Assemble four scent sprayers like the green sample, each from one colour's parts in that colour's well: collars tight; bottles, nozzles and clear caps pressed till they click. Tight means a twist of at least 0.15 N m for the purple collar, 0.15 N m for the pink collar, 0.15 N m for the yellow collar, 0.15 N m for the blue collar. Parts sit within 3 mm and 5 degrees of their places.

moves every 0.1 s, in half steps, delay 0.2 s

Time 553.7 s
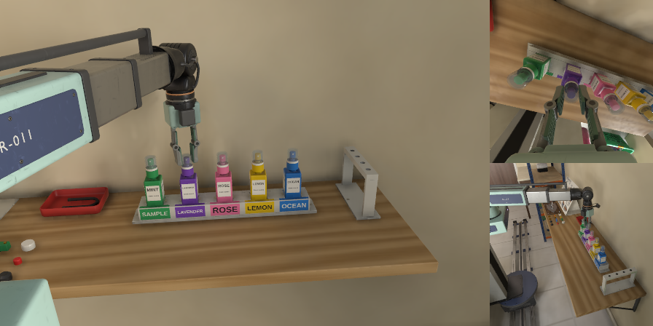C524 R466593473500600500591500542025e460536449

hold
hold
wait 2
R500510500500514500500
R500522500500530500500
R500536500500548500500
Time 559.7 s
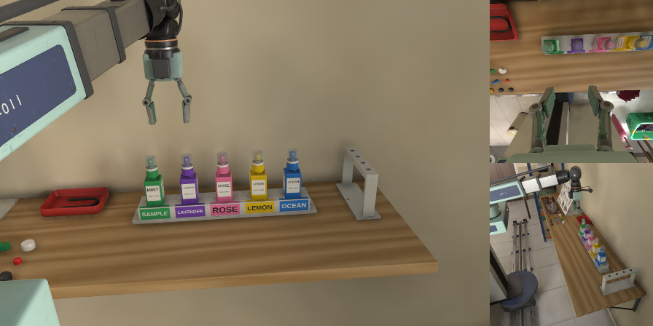C524 R462563456500600500600500507059e455510432

hold
hold
hold
hold
hold
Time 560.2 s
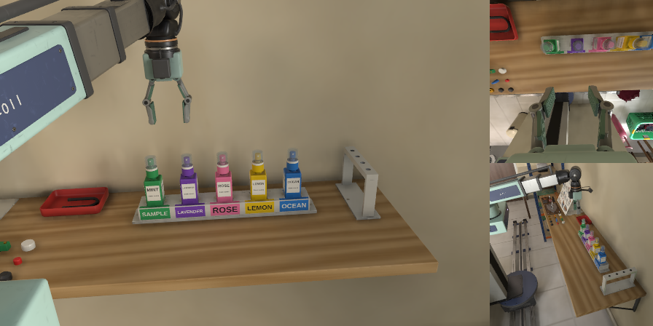C524 R462563456500600500600500507059e455510432

done
